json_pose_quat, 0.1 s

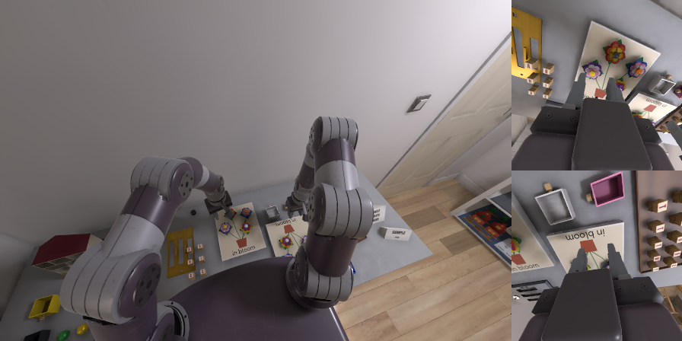R 330 -307 111, -1 0 -100, -3 -100 0, 40. L 412 6 138, 0 -1 -100, 17 -99 1, 40. Base. Head -17 50. Camera 16 -24 866, 62 -19 -77, -30 -96 0
{"right": {"position": [0.330, -0.307, 0.111], "rotation": [0.002, -1.000, 0.013, 0.005], "gripper": 0.040}, "left": {"position": [0.412, 0.006, 0.138], "rotation": [0.003, 0.996, 0.086, 0.002], "gripper": 0.040}, "base": [0.000, 0.000, 0.000], "head": [-0.300, 0.869]}

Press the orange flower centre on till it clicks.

{"right": {"rotation": [0.001, -1.000, 0.013, 0.004]}, "left": {"position": [0.401, 0.052, 0.151], "rotation": [0.000, 0.996, 0.087, 0.001]}, "head": [-0.298, 0.869]}
